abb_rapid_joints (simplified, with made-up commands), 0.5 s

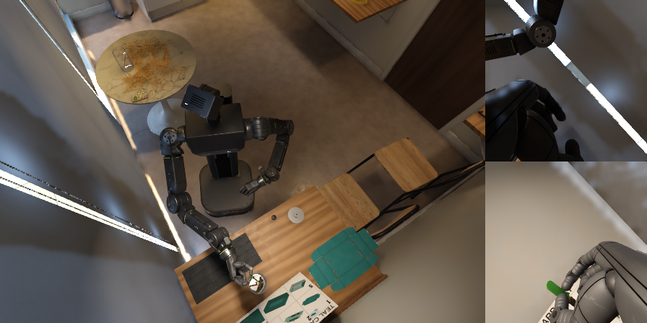R joints 62 4 -44 73 7 -33 123, 722 79 1187, 45 89 0, 89 -45 0, 1, tips 15 28 91, 16 46 92, 5 37 56, -8 34 50, -18 34 45. L joints -35 37 -5 131 92 -45 -74, 273 104 840, 20 -53 -82, -30 76 -57, 15, tips 14 -20 91, 14 -59 91, 5 -37 62, -9 -34 56, -18 -32 50. Torso joints 725. Base. Camera 714 48 2205, -42 5 -91, 13 99 0
T_ROB_R: MoveAbsJ [62.2,4.2,-43.5,73.5,7.2,-33.1,123.3], v10, fine, tool0;
T_ROB_R: g_MoveTo 1.1;
T_ROB_R: Set_thumb [14.8,27.6,90.6];
T_ROB_R: Set_index [15.8,45.9,91.7];
T_ROB_R: Set_middle [5.5,36.8,55.8];
T_ROB_R: Set_ring [-8.4,34.5,49.9];
T_ROB_R: Set_little [-18.1,34.1,44.7];
T_ROB_L: MoveAbsJ [-35.2,36.9,-4.5,131.0,92.1,-44.8,-73.6], v10, fine, tool0;
T_ROB_L: g_MoveTo 14.8;
T_ROB_L: Set_thumb [13.7,-20.2,90.6];
T_ROB_L: Set_index [14.2,-58.5,91.2];
T_ROB_L: Set_middle [5.4,-36.5,62.4];
T_ROB_L: Set_ring [-8.7,-34.2,55.5];
T_ROB_L: Set_little [-18.4,-32.3,50.3];
Set_torso [724.8];
Set_base [0.0,0.0,0.0];

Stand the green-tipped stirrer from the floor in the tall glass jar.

T_ROB_R: MoveAbsJ [64.7,-1.7,-43.1,56.8,5.2,-22.6,122.6], v150, fine, tool0;
T_ROB_R: g_MoveTo 0.0;
T_ROB_R: Set_thumb [15.4,32.2,88.6];
T_ROB_R: Set_index [16.5,41.7,89.6];
T_ROB_R: Set_middle [5.4,36.8,55.7];
T_ROB_R: Set_ring [-8.5,33.8,50.6];
T_ROB_R: Set_little [-17.9,34.1,44.6];
T_ROB_L: MoveAbsJ [-35.2,36.9,-4.5,131.0,92.2,-44.8,-73.7], v10, fine, tool0;
T_ROB_L: g_MoveTo 14.9;
T_ROB_L: Set_thumb [13.8,-20.1,90.6];
T_ROB_L: Set_middle [5.4,-36.6,61.6];
T_ROB_L: Set_ring [-8.8,-33.9,54.8];
T_ROB_L: Set_little [-18.1,-32.4,50.4];
Set_base [0.0,-0.1,0.0];
